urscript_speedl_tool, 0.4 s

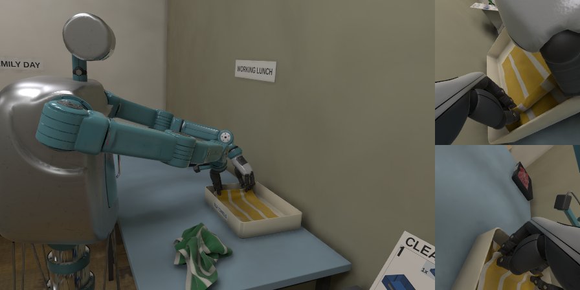R 31 502 1262, 22 97 3, -13 0 99, 0, tips 15 36 124, 22 50 126, 4 52 125. L 147 502 1309, 22 96 16, -61 0 79, 0, tips 18 -35 125, 22 -50 125, 5 -49 125. Base. Camera 551, 1 24 97, 100 -5 0

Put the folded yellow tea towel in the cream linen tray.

speedl(in_tool([0.000, 0.000, 0.000, 0.00, 0.00, 0.00]), a=5) # right
rq_move(180) # right
set_thumb([-0.002, -0.037, 0.008]) # right
set_index([0.001, 0.031, 0.000]) # right
set_middle([-0.001, 0.036, 0.001]) # right
speedl(in_tool([0.000, 0.001, 0.000, 0.00, 0.00, 0.00]), a=5) # left
rq_move(180) # left
set_thumb([-0.003, 0.041, 0.004]) # left
set_index([0.001, -0.032, -0.002]) # left
set_middle([-0.001, -0.033, 0.001]) # left
set_base([0.000, 0.000, 0.000])
